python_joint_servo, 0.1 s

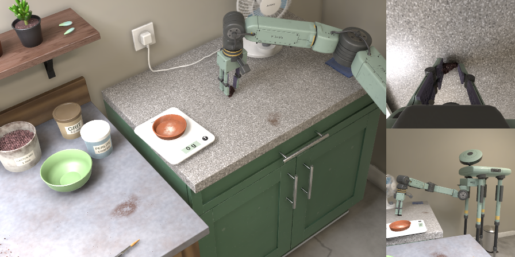R joints 22 100 -80 75 -89 98 -123, 835 162 34, 14 -1 -99, -7 -100 0, 33. Torso joints 580. Camera -299 999 1089, 65 -38 -66, -57 -82 -8
arm.servo_j([0.386, 1.749, -1.400, 1.305, -1.562, 1.702, -2.148])
arm.gripper.move(0.033)
torso.move(0.580)

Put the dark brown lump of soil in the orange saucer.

arm.servo_j([0.387, 1.745, -1.403, 1.308, -1.564, 1.698, -2.147])
arm.gripper.move(0.039)
